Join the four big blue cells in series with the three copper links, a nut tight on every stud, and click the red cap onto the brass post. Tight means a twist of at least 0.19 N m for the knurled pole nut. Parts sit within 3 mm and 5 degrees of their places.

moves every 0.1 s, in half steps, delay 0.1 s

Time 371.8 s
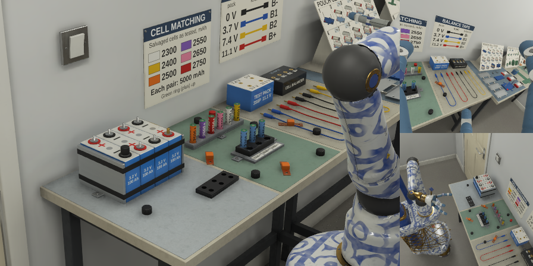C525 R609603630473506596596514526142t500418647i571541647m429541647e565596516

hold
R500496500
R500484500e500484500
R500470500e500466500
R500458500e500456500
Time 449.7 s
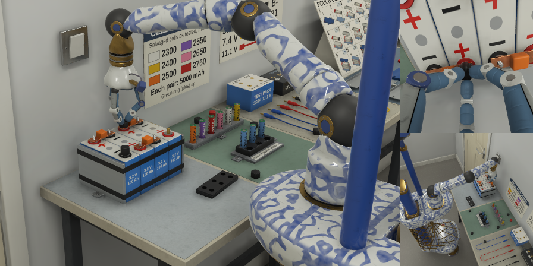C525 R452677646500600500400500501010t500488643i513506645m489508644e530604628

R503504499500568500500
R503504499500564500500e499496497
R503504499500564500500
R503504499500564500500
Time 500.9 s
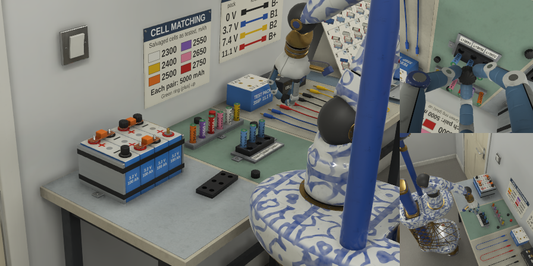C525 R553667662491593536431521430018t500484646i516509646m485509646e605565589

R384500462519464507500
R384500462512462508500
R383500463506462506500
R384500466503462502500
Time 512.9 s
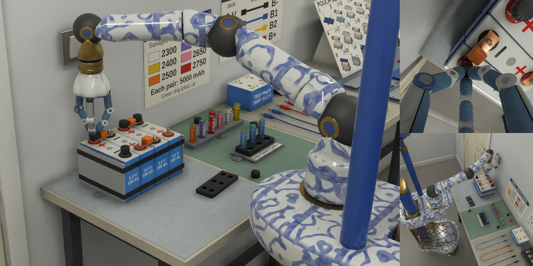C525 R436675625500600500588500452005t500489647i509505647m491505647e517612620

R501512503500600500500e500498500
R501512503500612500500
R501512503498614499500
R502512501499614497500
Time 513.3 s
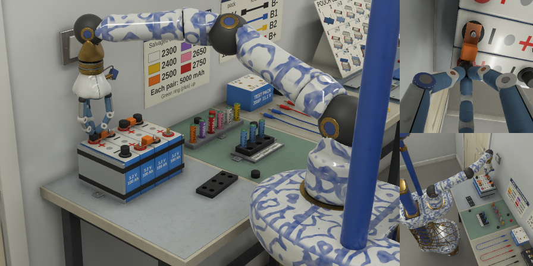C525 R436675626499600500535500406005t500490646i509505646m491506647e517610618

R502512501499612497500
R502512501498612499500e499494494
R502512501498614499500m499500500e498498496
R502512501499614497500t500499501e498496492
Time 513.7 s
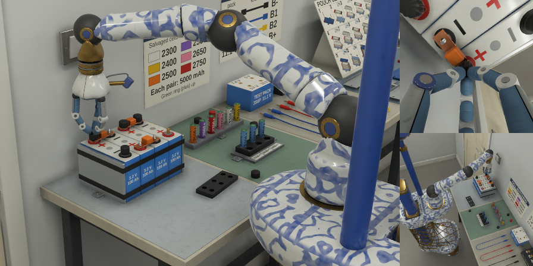C525 R436675626499600500455499411004t500490646i509505646m491506647e517608617

R502512501499612497500t500498501i501500501e496494491
R502512501498612499500e498492492
R502512501498612499500e498492492
R502512501498614499500t500497501m500499501e496494491
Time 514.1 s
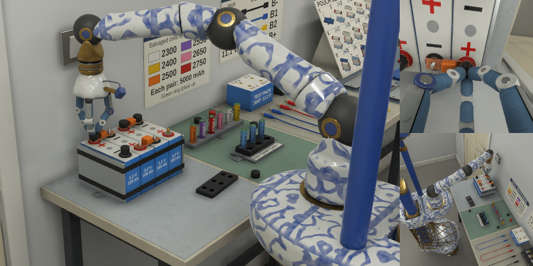C525 R436675626499600500404499472005t500491646i509506646m491506646e516606614

R500512500498614499500i502500501e498494489
R502512501498612499500m499498501e498492489
R503512499499612497500t500497502m499498501e496494491
R501512498499614497500
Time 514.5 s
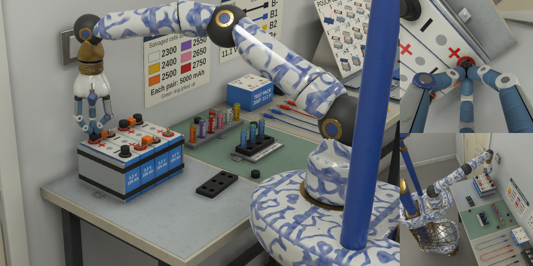C525 R436675626499600500410499543005t500490646i509505646m491506646e516604612

R501512498498614499500t500497502
R501512498500612500500
R501512498500612500500t500496502
R500512500498612499500m497497501
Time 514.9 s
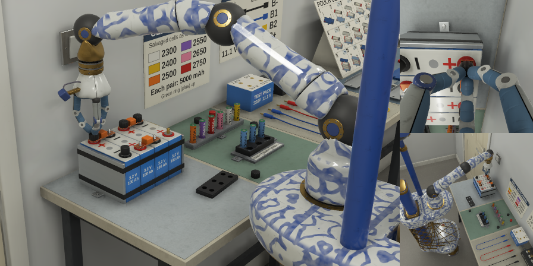C525 R436675626500600500480500598004t500490646i509505646m492506646e515601608

R500512500498588499500
R500512500500546500500i501501501
hold
Rm497499501
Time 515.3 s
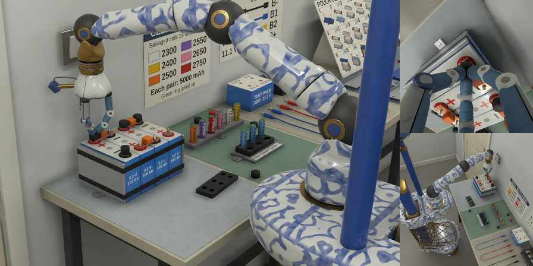C525 R436675626499600500530500595004t500490646i509505646m492505646e514600607

hold
R498506499i501502501
R498496499t500495501m496500501
R500490500501476498500
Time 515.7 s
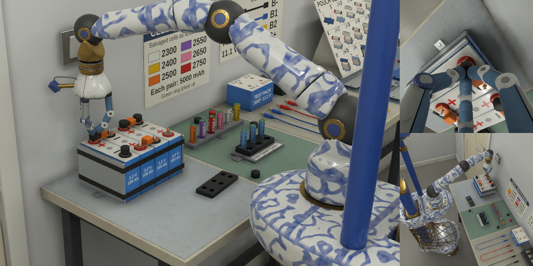C525 R436675626500600500530500595007t500488647i510506647m490504647e514600606

R500492500500432500500t500499500m499501500e504506512
R500496500500402500500t500503500i499499500m502501500e507510519
R502500501500392500500t500503499i499499499
R501500498500392500500t500502499
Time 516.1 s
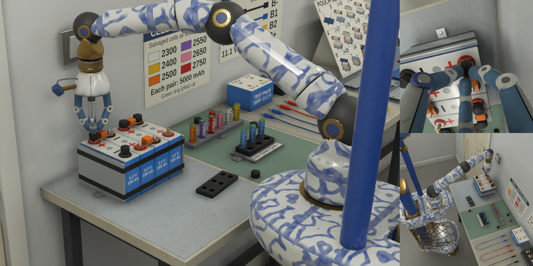C525 R436674626500600500467500594007t500488647i510506647m490505647e515602609

R500500500500392500500
R500500500500390500500t500501500
R500500500500390500500
R500500500500390500500e504514517
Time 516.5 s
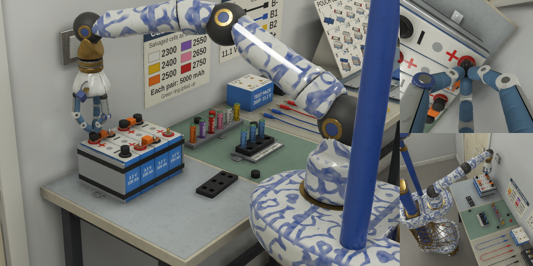C525 R436674626500600500413500549005t500489647i509505646m490505647e516603611

R500500500500390500500
R500500500500390500500
R502500501502390501500
R500500500502390501500
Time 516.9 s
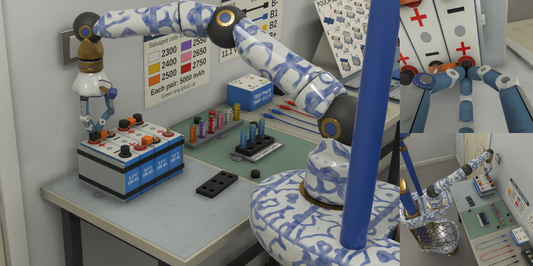C525 R436674626500600500408500460005t500489647i509505646m490505647e517605614

R500500500500390500500e500516512
R500500500501390498500
R502500501500390500500
R501498498500390500500
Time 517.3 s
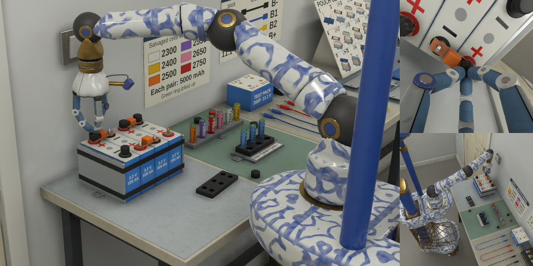C525 R436674626500600500467500405005t500489647i509505646m490505647e517608617

R500500500502390501500
R500502500502390501500e503514514
R500500500500390500500
R500498500500390500500
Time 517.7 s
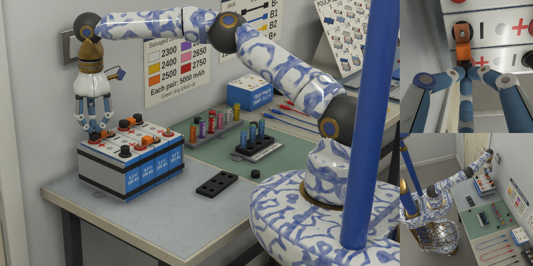C525 R436674626500600500548500412005t500489647i509505646m490505647e517611619

R500500500500390500500
R500506500500416500500
R500516500502460501500
R501518498502514501500
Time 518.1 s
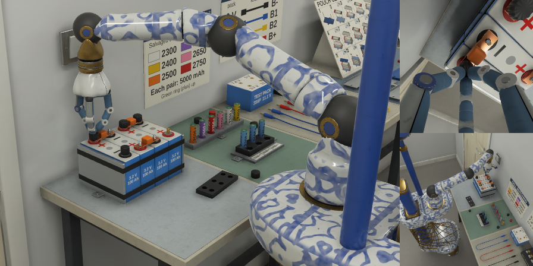C525 R436675626500600500588500452005t500489647i509505646m490505647e517612619

R502512501500568500500e501502503
R501512503498600499500m499501500e498502499
R501512503498610499500e498498496
R502512501498612499500
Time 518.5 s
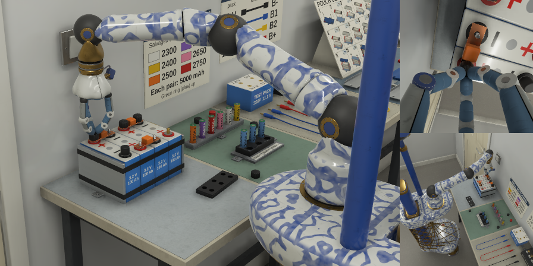C525 R436676626499600500545501411004t500490646i509506646m491505646e517611619

R502512501498614499500t500499501i501500501
R502512501499614497500m499501501
R502512501499612497500
R502512501498612499500t500498501i502499501e498496496
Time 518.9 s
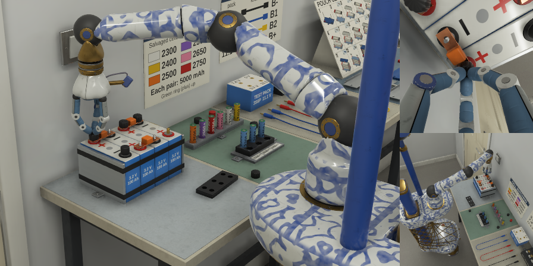C525 R436676626499600500465500406004t500491646i508506646m491506646e517608616

R502512501498614499500e500496496
R500512500498612499500t500497501m499500501e496494491
R501512498498612499500e498494492
R503512499498614499500e499494494
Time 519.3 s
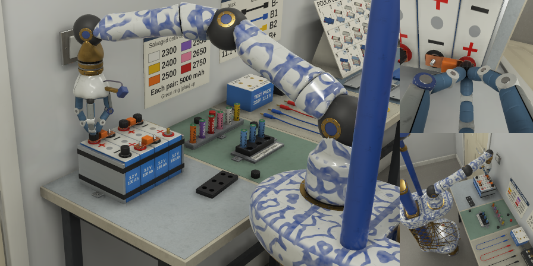C525 R436676626499600500407499463004t500490646i508505646m491505646e516606615

R503512499498614499500t500497502i503500502
R501512498498612499500
R501512498498612499500
R500512500498612499500t500496502
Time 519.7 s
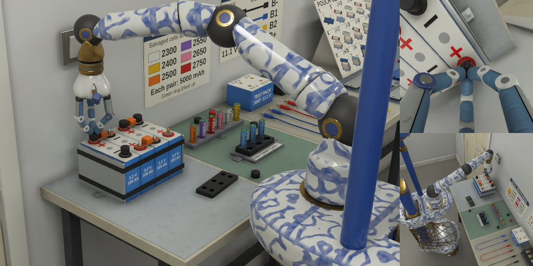C525 R436676626499600500410499543004t500490646i508505646m491506646e516604612

R500512500498612499500m498499502
R501512498498614499500i504500502e496496491
R501512498498612499500t500496502e496496491
R501512498498612499500t500496502e495494490
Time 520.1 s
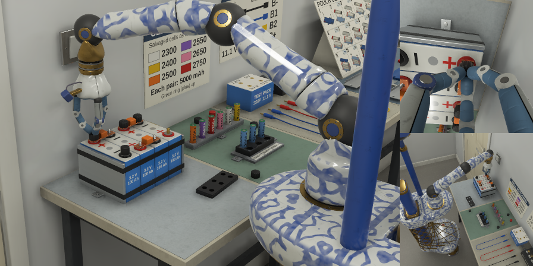C525 R436676626499600500470500595004t500490647i509504647m492506647e515602609

R499512497501614498500m496499502e494494487
R499512497500588500500m496499501
R498512499500544500500i503502501m495499501
R498512499498514499500
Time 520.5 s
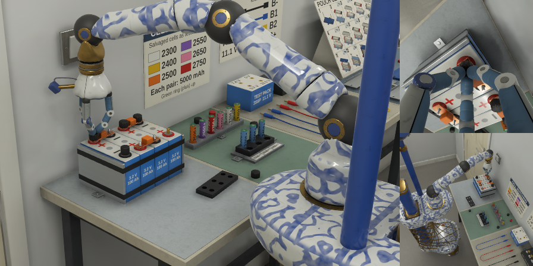C525 R436676626499600500528500596004t500489647i509504647m492505647e515601607

hold
hold
R500502500t500495502
R500492500500494500500i503502502
R498490499500456500500m496501501
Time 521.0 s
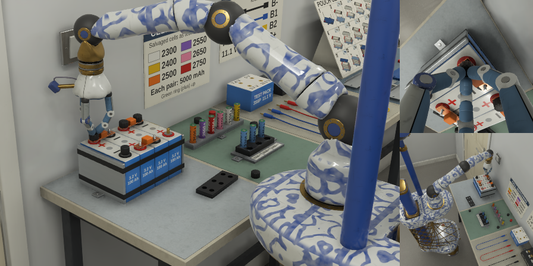C525 R436675626500600500529500596008t500487648i511505647m490504647e514601607

R500494500500414500500t500502499i499500500m500501500
R500498500500394500500t500504498m502501499
R500500500500390500500i497499498m503500499
R500500500502390501500i498499499
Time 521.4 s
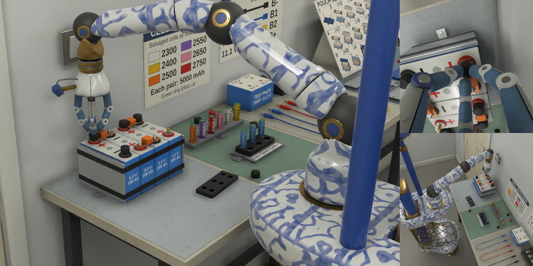C525 R436674626500600500477500597009t500488647i511506648m488505647e515602609

R500500500502390501500e505510518
R502500501500390500500m501500500
R502500501500390500500
R500500500500392500500
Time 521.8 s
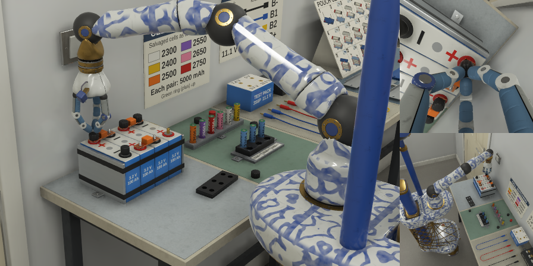C525 R436674626500600500413500549006t500489646i509505647m490505647e516603612

R500500500500390500500
R500500500500390500500
R500500500501390498500e502516511
R500500500501390498500
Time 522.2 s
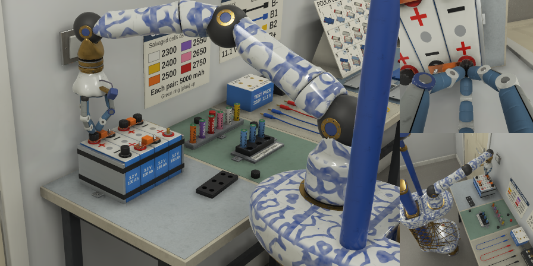C525 R436674626500600500408500460005t500489646i509505647m491505647e516606615

R500500500500390500500
R501500498500390500500
R500500500502390501500
R500500500502390501500e503512514
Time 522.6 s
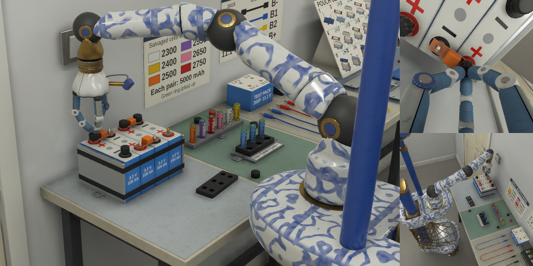C525 R436674626500600500458500409005t500489646i509505647m491505647e516608616

R500500500500392500500
R502500501500390500500
R500500500500390500500
R500500500500390500500
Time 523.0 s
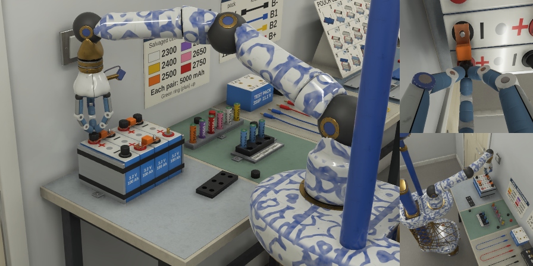C525 R436674626500600500547500412005t500489646i509505647m491505647e517611619

R500502500500398500500e502514508
R501510498500436500500
R500518500500484500500
R500514500500542500500
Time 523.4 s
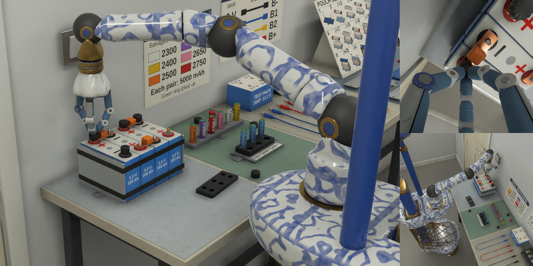C525 R436676626500600500588500453005t500489646i509505647m491505647e517613620

R499512502500588500500
R499512502500608500500
R499512502500612500500i500501501e499496497
R499512502500614500500e499496497
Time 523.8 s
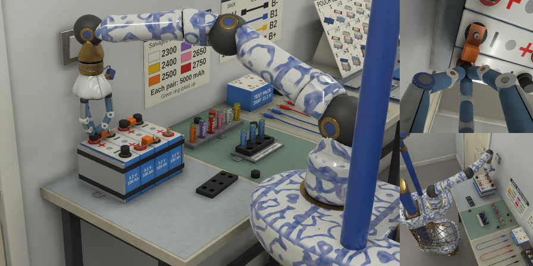C525 R436676625499600500545500411004t500490646i509504646m491505646e517611619

R499512502498614499500t500499501i501502501e497494493
R499512502498612499500i501502501e497494493
R501512503498612499500m499500501e497494493
R501512503499614497500e499494490
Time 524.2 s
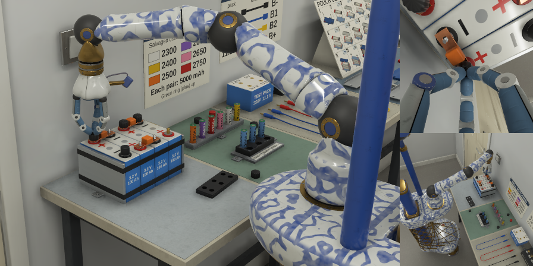C525 R436676626499600500465500406004t500490646i509505646m491506646e517608617

R502512501499614497500i501502501m499499501e496492491
R502512501500612500500e497490493
R502512501500612500500t500497501
R502512501498614499500t500497502i501502501m498498501
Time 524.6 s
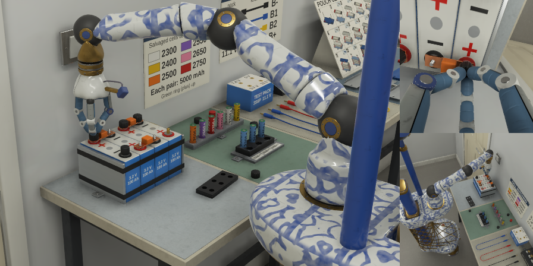C525 R436676626499600500412499453004t500491646i509505646m491506646e517606615

R502512501498614499500
R502512501498612499500t500497502i502503501
R502512501498612499500t500496502
R500512500498612499500m497497501e495498492
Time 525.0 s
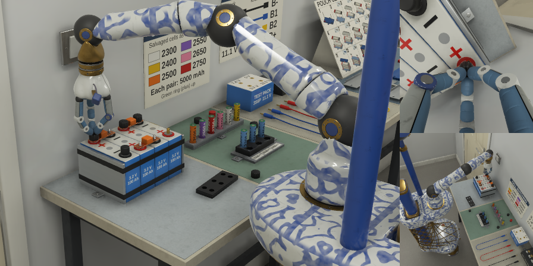C525 R436676626499600500410499543004t500491646i509506646m492506646e516603611

R500512500498612499500t500495502e497498493
R502512501498614499500e495496490
R502512501498614499500t500495502e496494488
R501512498498612499500i501501501e496494488
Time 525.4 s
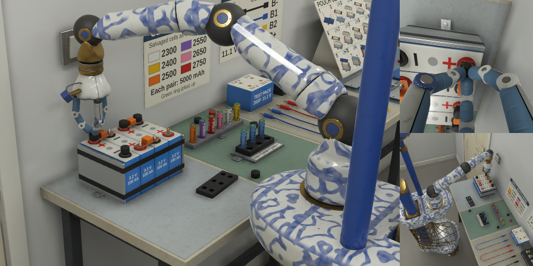C525 R436676626499600500470500596004t500491646i510506646m492506646e515602609

R501512498500604500500t500495502m496498501e496492488
R501512498501568498500i501501502
Rt500494503
R501512498498506499500m496499502
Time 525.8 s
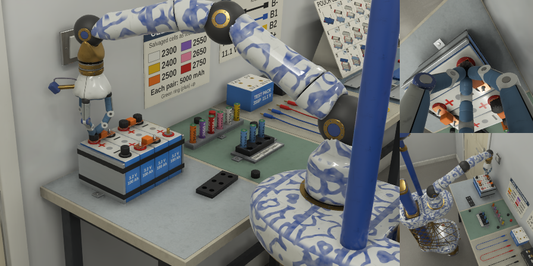C525 R436676626500600500529500596004t500490646i510505646m491504646e514601607

R501512498m497500502
R501510498t500492502i503503502m495502502
R501502498t500485501i509507501m489506501
R501494498501494498500t500480501i513509501m485509501
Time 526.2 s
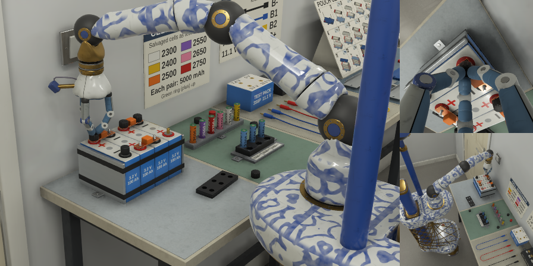C525 R436676626499600500530500596005t500489647i510505647m490503647e514601607

R500492500500458500500t500493499i514509500m485509500
R500494500500420500500t500501499i506503500m496504500
R500498500500402500500t500505499i500499499m502501499
R500500500500398500500i497497499m505499499
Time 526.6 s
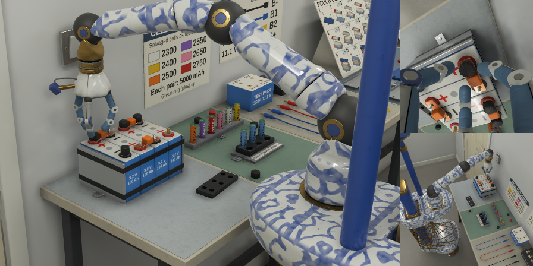C525 R436675626500600500499500600036t500475647i522514647m476512647e515601608

R500500500500398500500
R500500500500398500500t500501500m502499500e504512517
R500500500500398500500
R501500503500398500500
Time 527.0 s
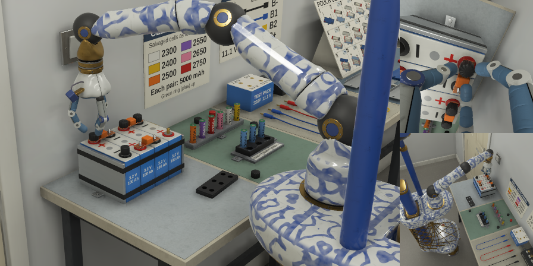C525 R436675626500600500430500571029t500478647i520511646m481511646e515603611

R502500501500396500500
R500500500500396500500
R500500500500398500500e503512514
R500500500502398501500
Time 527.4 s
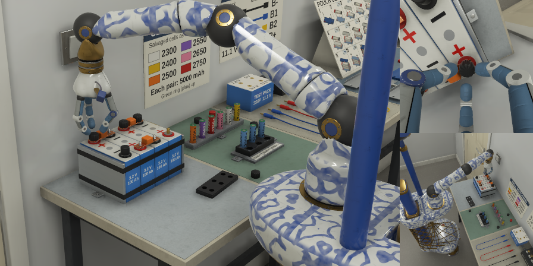C525 R436675626500600500400500502028t500478647i519511646m481511647e516605613

R500500500502398501500
R501500498500398500500
R500500500501398498500
R500500500500398500500e501516510
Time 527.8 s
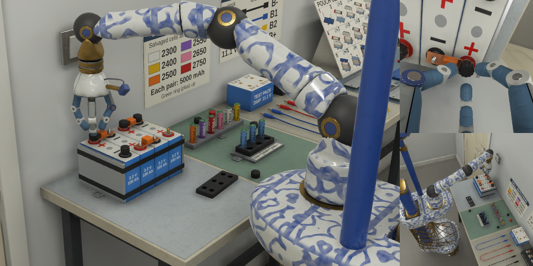C525 R436675626500600500434500425028t500478647i519511646m481511647e517607616

R501500498500398500500
R502500501500398500500
R500500500502396501500
R500502500502404501500
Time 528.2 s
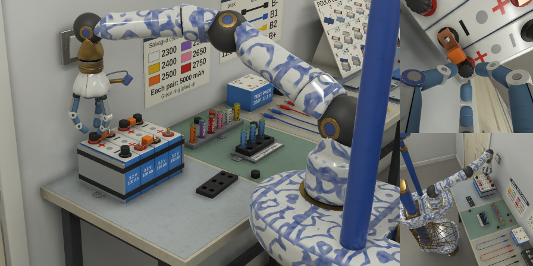C525 R436675626500600500504500400028t500478647i519511646m481511647e517609618

R500510500500440500500
R500518500e499516509
R500514500
hold
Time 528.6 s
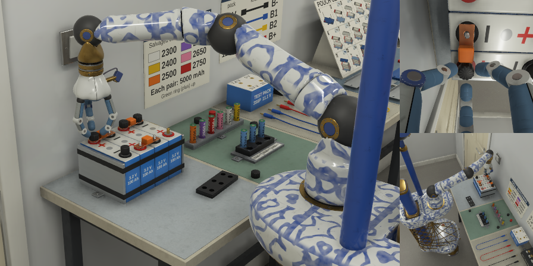C525 R436677626500600500540500408028t500478647i519511646m481511647e517611619

R501500498
Rt500503500i498499500m502499500
Rt500509500i493496500m507496500
Rt500511500i490495500m510495500
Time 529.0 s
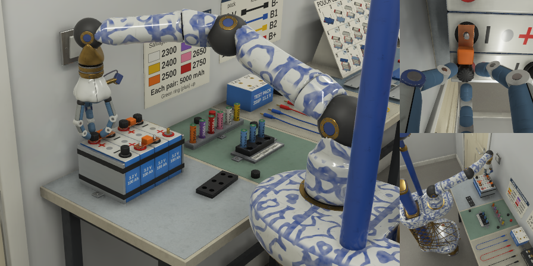C525 R436678626500600500540500408027t500479647i519511646m481511647e517612619

Rt500506497i493496497m508496496
Rt500516490i482490488m520488486
Rt500525482i472484476m530482474
Rt500519488i479489485m523486483
